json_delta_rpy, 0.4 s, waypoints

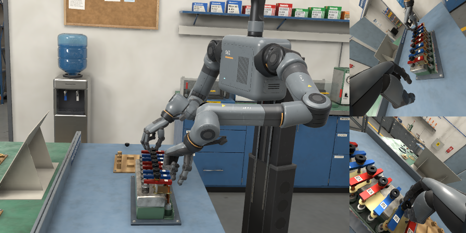R 432 -122 175, 0 -1 -100, 98 -19 0, 14, tips 8 32 122, 25 62 124, 6 63 124, -13 40 60. L 539 301 217, 17 4 -98, -25 97 0, 13, tips 16 -26 123, 25 -67 125, 6 -43 74, -13 -40 67. Base. Camera 1129 1417 719, -44 -87 -23, -89 45 5

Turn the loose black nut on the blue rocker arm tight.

{"right": {"position": {"x": 0.5, "y": 0.2, "z": -0.1}, "rotation": {"roll": -0.1, "pitch": -0.2, "yaw": -24.3}, "grip": 0.00, "thumb": {"thumb_x": 16.6, "thumb_y": 29.1, "thumb_z": -12.5}, "index": {"index_x": -1.0, "index_y": -13.5, "index_z": -4.8}, "middle": {"middle_x": 0.0, "middle_y": -14.0, "middle_z": -7.0}, "ring": {"ring_x": -0.1, "ring_y": 1.4, "ring_z": -3.0}}, "left": {"position": {"x": -0.1, "y": -0.8, "z": 0.1}, "thumb": {"thumb_x": 0.1, "thumb_y": 0.0, "thumb_z": 0.0}, "index": {"index_x": -0.1, "index_y": 0.3, "index_z": 0.0}, "middle": {"middle_x": 0.0, "middle_y": 0.0, "middle_z": 0.1}, "ring": {"ring_x": -0.1, "ring_y": -0.3, "ring_z": -0.3}}}
